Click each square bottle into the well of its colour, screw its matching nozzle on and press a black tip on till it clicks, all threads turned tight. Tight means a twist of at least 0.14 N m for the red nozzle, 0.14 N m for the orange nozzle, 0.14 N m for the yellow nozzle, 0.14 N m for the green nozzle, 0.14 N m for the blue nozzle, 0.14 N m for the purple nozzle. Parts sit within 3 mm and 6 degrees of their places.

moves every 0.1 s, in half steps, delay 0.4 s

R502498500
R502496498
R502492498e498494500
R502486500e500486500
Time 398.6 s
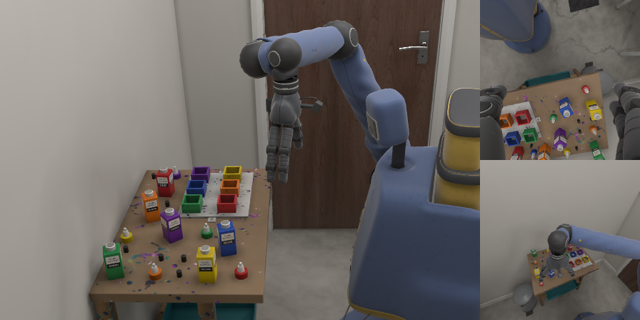C527 R517662563500600500464499407152t500408677i515590678m485590678e563619665

R502478500e500478500
R502472500e498474500
R502466498e498468500
R502460498e498462500
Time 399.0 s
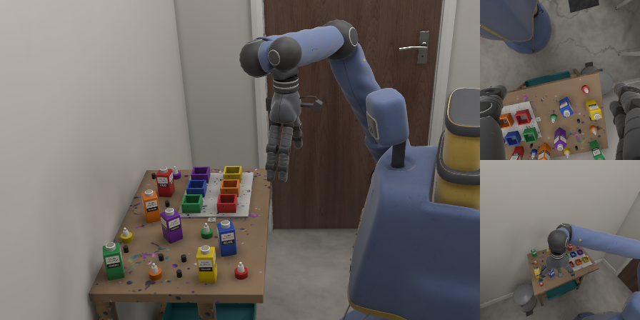C527 R517660563500600500464500407152t500408677i515590678m485590678e563618665

R502452498e496460501
R502446500e493460505
R502448500e493460505
R502452500e496458501
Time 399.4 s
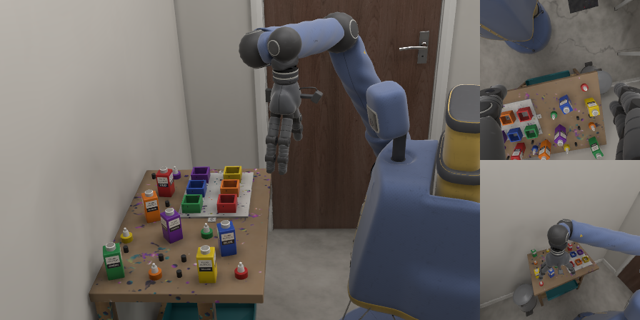C527 R517653563500600500464500407152t500408677i515590678m485590678e563611665

R504454499e498456500
R504456499e500456500
R502456498e500458500
R502456500e498460502
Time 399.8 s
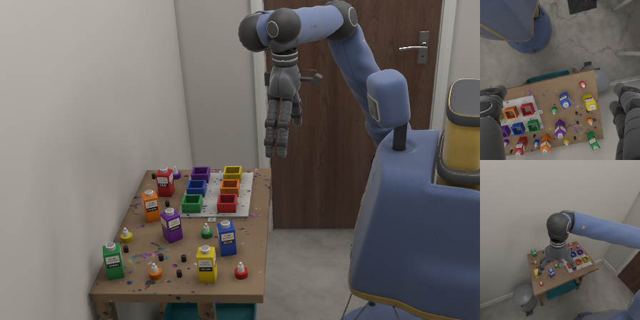C527 R517644563500600499464499407152t500408677i515590678m485590678e562605666

R502458500e498460502
R502458500e498460502
R502458498e498460500
R502458498e498460500
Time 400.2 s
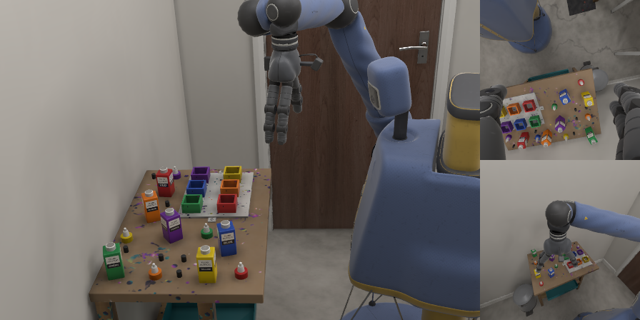C527 R517633563500600500464500407152t500408677i515590678m485590678e562593666

R504458499e498458500
R504456501e498458502
R502456500e498458502
R502456500e498458500
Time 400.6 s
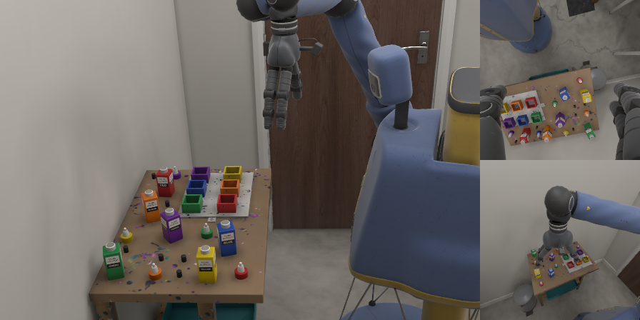C527 R517625563500600499464499407152t500408677i515590678m485590678e562585666

R502454498e498458500
R502454498e498458500
R502456498e498458500
R502458500e498458500
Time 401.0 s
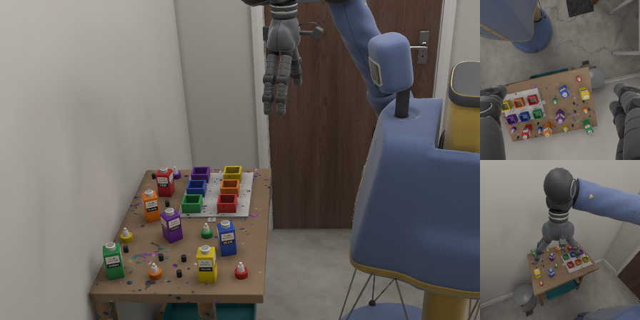C527 R517617563500600499464499407152t500408677i515590678m485590678e562578666

R504456501e498458502
R504456501e498458502
R502456498e498458500
R502456498e498458500
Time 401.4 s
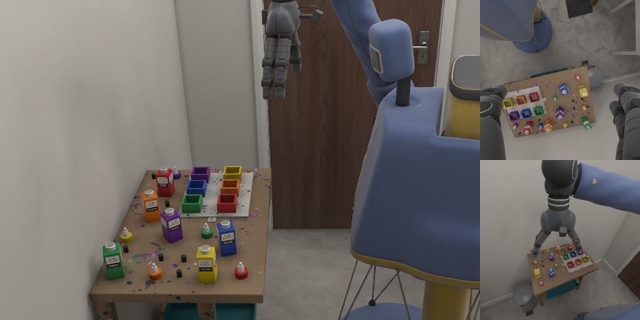C527 R517608563500600499464499407152t500408677i515590678m485590678e562569666

R502456498e498458500
R502454500e498458502
R504454501e498458502
R504454501e498458502
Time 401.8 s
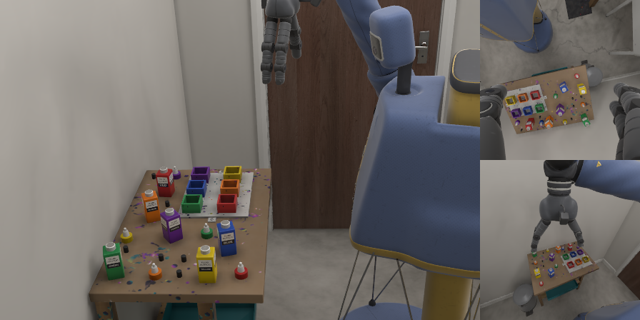C527 R517598563500600499464499407152t500408677i515590678m485590678e562558666

R502456498e498458500
R502456498e498458500
R502458498e498458500
R504456501e498458502
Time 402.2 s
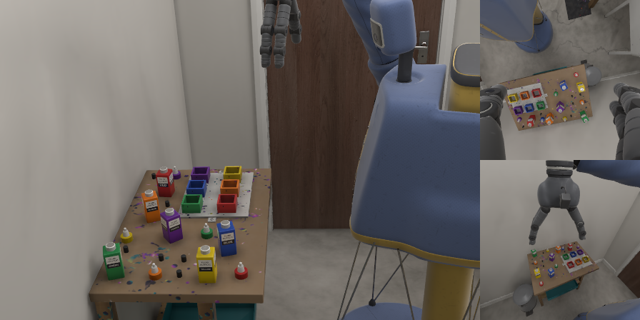C527 R517589563500600499464500407152t500408677i515590678m485590678e562548666

R504456501e498458502
R502454500e496458501
R502456498e498458500
R502456498e498458500
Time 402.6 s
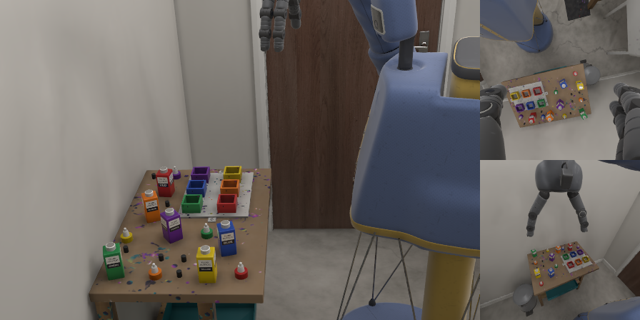C527 R517580563500600499464500407152t500408677i515590678m485590678e562539666

R504456499e498458500
R504458499e498458500
R502464500e501458496
R502472500e503462496
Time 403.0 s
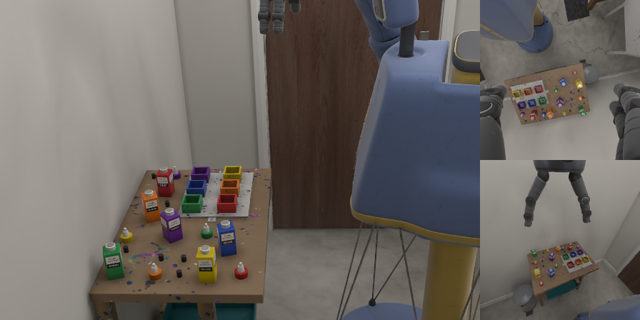C527 R517572563500600499464499407152t500408677i515590678m485590678e562532666

R502478498e500474498
R504486499e498488500
hold
hold
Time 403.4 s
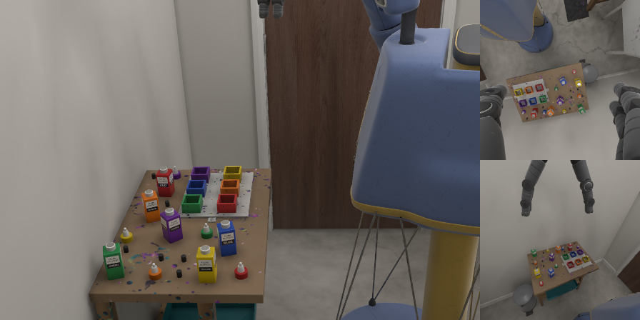C527 R517563563500600499464499407152t500408677i515590678m485590678e563521665

hold
R502494498
R502486498e496490501
R502472500e498474500
R504456501e498460502
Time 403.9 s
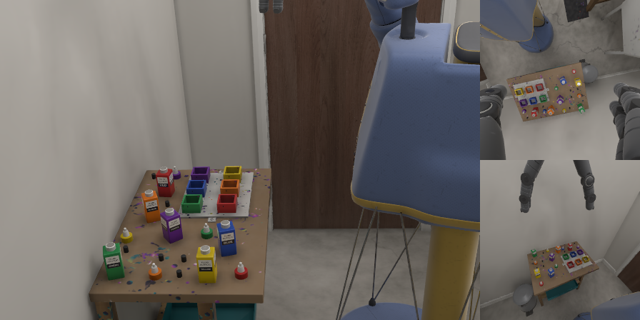C527 R517562563500600500464500407152t500408677i515590678m485590678e563519665

R504446499e493458503
R504444499e493458505
R502452500e495458503
R502454500e498458502
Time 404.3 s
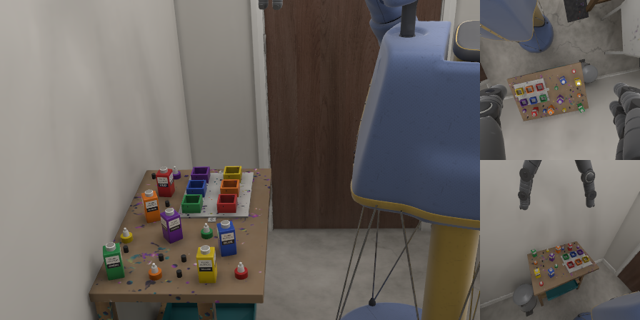C527 R517558563500600499464500407152t500408677i515590678m485590678e563515665

R502456498e498458500
R504454499e498458502
R504456499e498458502
R504456499e498458502
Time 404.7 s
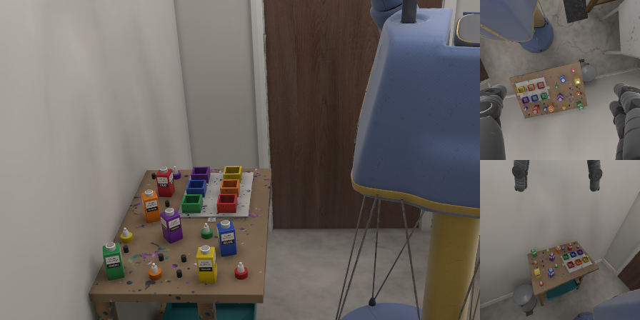C527 R517548563500600499464499407152t500408677i515590678m485590678e562508666

R504458499e498458500
R502462500e500458498
R502474500e503462496
hold
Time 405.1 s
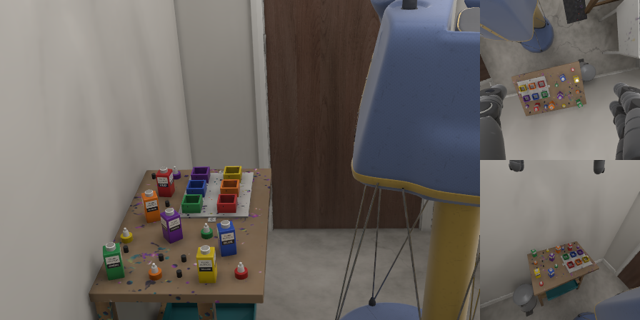C527 R517538563500600499464499407152t500408677i515590678m485590678e562497666

R504496499
hold
hold
hold
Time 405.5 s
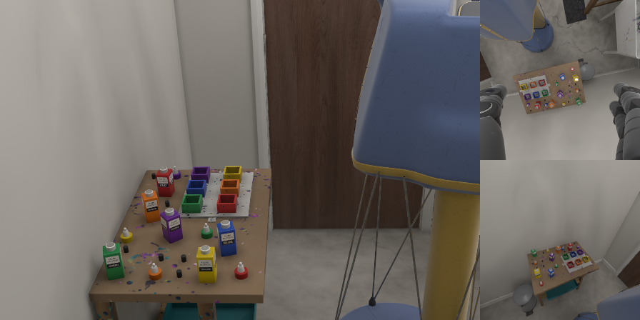C527 R517532563500600499464499407152t500408677i515590678m485590678e563489665

B500501501
B497508507
B493519516
B488532527
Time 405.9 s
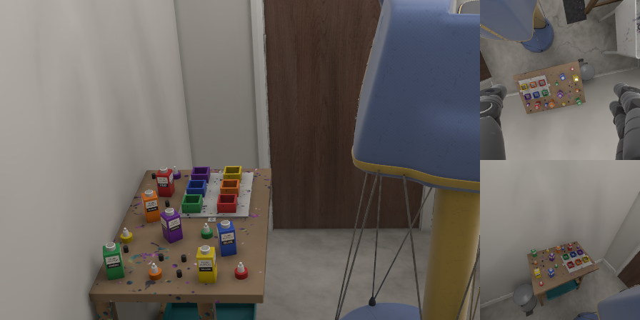C527 R517532563500600500464500407152t500408677i515590678m485590678e563489665

R502502480 B483543537
B480552544
B478557548
B477558549
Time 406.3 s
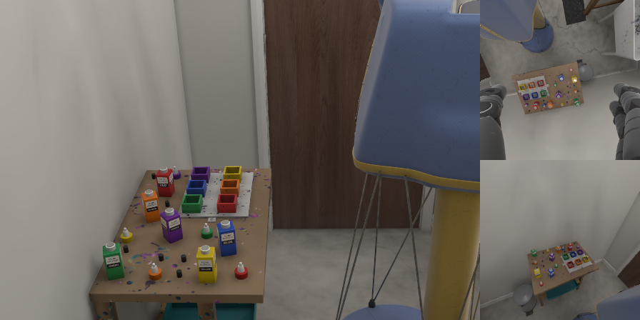C527 R519531559500600499466499406152t500408677i515590678m485590678e563489660

B478555548
B480550544
B483543537
B488533527
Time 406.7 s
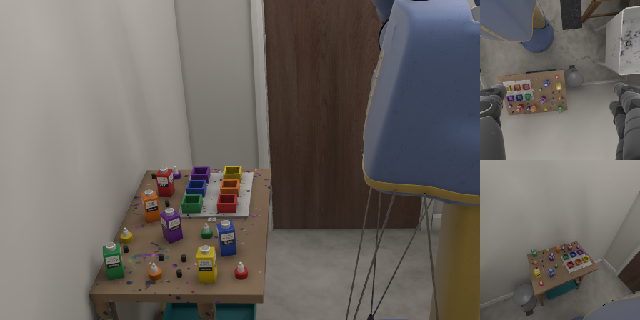C527 R530532517500600500480500402152t500408677i515590678m485590678e560489622

B493520516
hold
hold
hold
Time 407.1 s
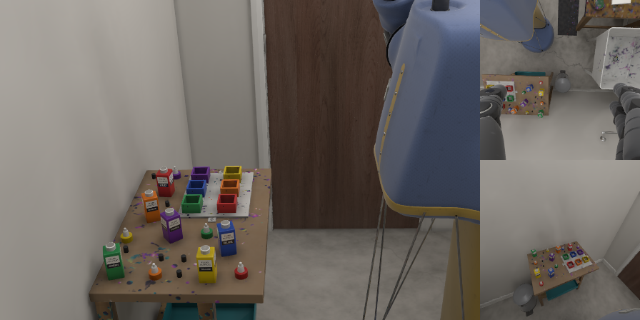C527 R545532486500600500492500400152t500408677i515590678m485590678e561489597

hold
hold
hold
hold
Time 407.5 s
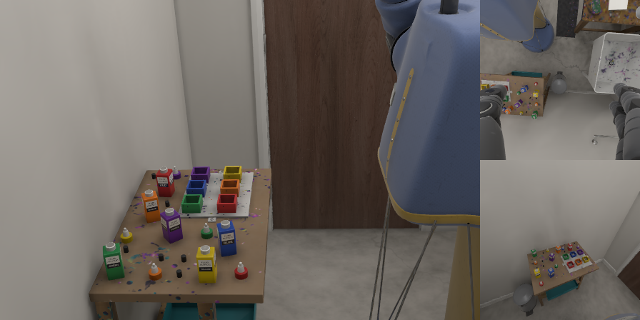C527 R547531484500600499493499400152t500408677i515590678m485590678e561489595

hold
hold
E495504
R504498500 E474522
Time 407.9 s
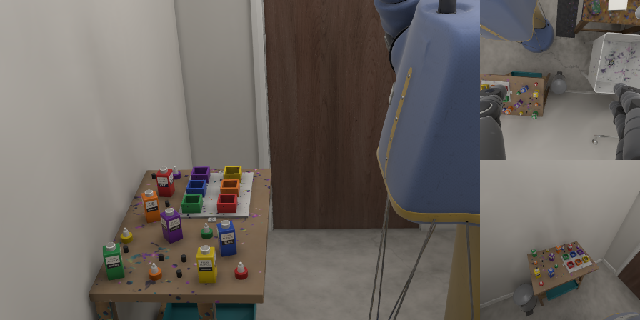C527 R548532482500600500493500400152t500408677i515590678m485590678e562489594

E442549
E408578
E383599
E374607
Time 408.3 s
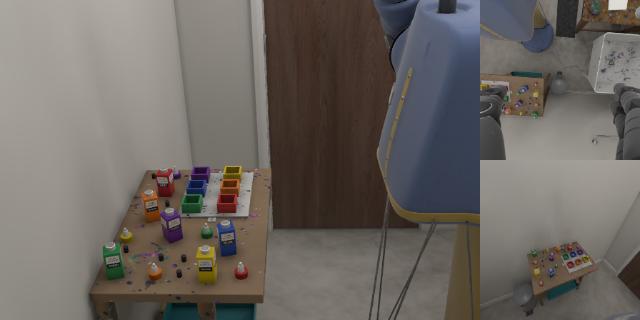C527 R547532483500600499493499400152t500408677i515590678m485590678e561489594

E382600
E407579
E443548
hold
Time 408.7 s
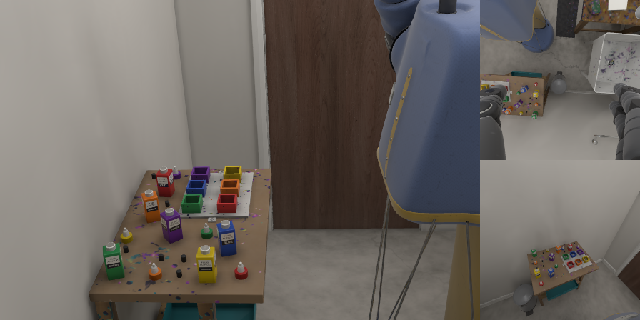C527 R548532483500600500493500400152t500408677i515590678m485590678e561489594

hold
hold
hold
hold
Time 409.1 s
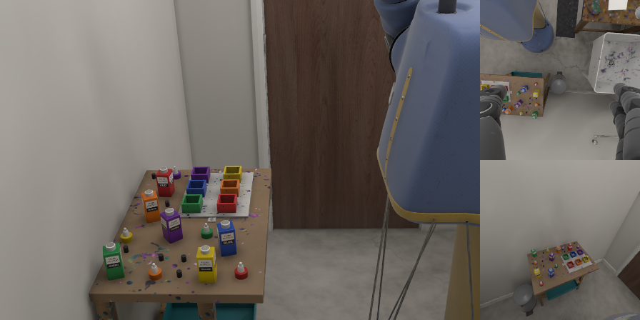C527 R548532483500600499493499400152t500408677i515590678m485590678e561489594

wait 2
R504500501500502500500
R503500501499504498500
R503500503501510496500
R504502505502514493500
R504504507502518493500
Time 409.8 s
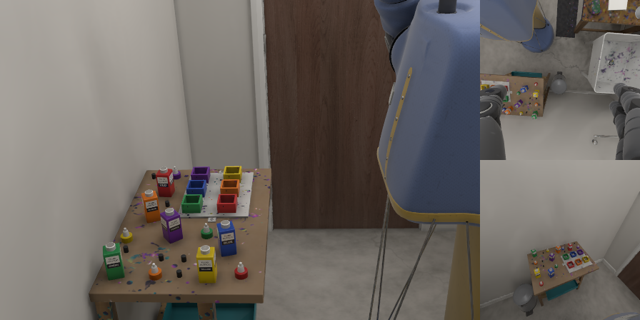C527 R548532483500600499493499400152t500408677i515590678m485590678e562489594

R502506508501524491500
R504506507501530489500
R504508507502534487500
R502508508503538484500e473506521
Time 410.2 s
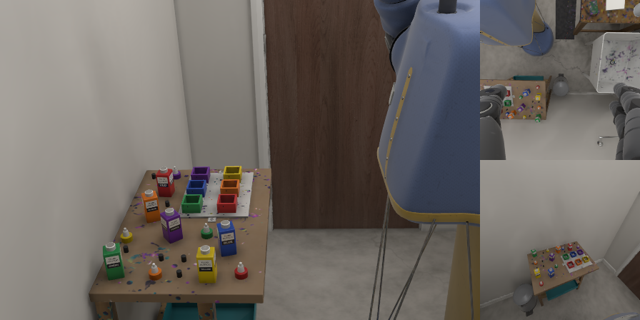C527 R548532483504600500485501401152t500408677i515590678m485590678e560490595

R501512508505544482500e468508523
R498512507505548482500e471506526
R496512508506552481500
R496514506508556479500
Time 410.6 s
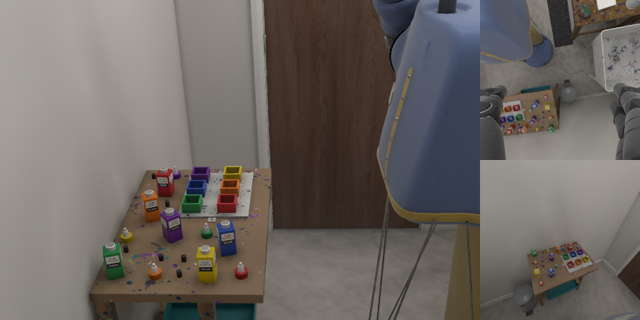C527 R548534485511599500467504406152t500408677i515590678m485590678e558489598

R493516504510560478500
R489518504512562477500
R486520502513566477500
R481522500517570474500
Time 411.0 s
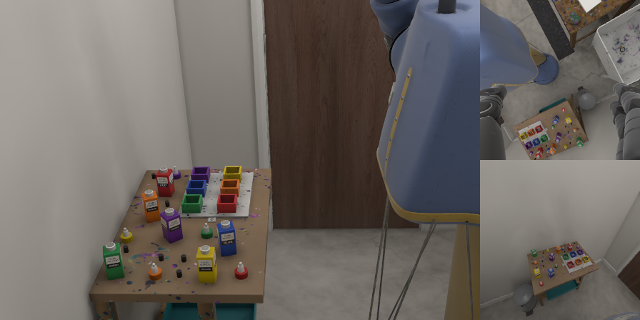C527 R547537486526597497434516426152t500408677i515590678m485590678e551491605

R477524499519572473500
R470530499520574472500
R466532498522578472500
R462538500524580471500
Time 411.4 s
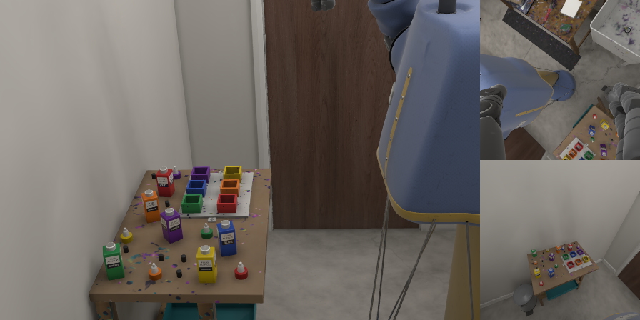C527 R544542487540591491413535466152t500408677i515590678m485590678e544493613

R456544502527580472500e468516544
R451550503531580471500e470516543
R445556505532582469500e465520547
R441562507532584469500
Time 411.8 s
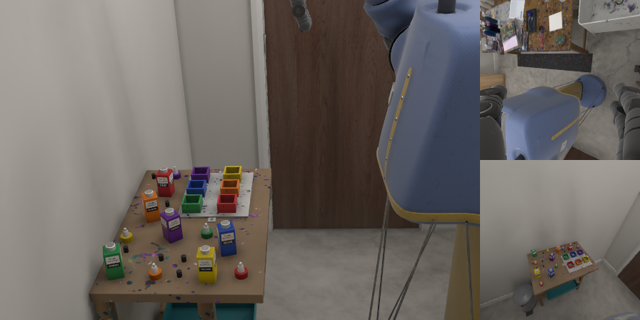C527 R539547486550584482417553515152t500408677i515590678m485590678e537496621

R437570512534584468500
R435576521534582470500
R433584526536582469500
R433588532536582469500
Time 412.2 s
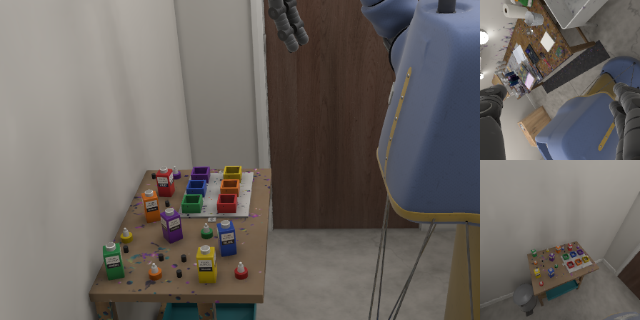C527 R526559487554577466463558573152t500408677i515590678m485590678e528501633

R433596539536582469500
R433598547537580471500e471532552
R438604556538578473500e469534548
R442606561538578475500e473534547
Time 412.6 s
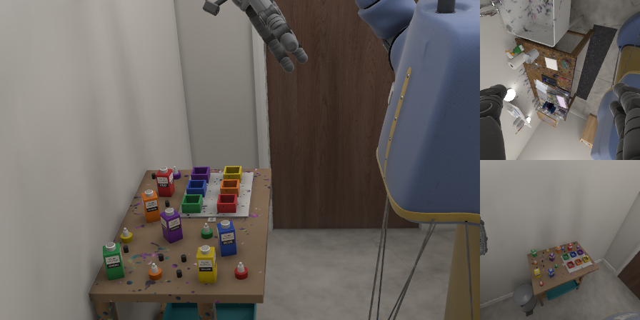C527 R511576492549575454527537589152t500408677i515590678m485590678e520507644

R446608568538576475500e477532545
R451608575537574477500e478532543
R455606582536572480500e480532542
R463604588536570482500e479534540
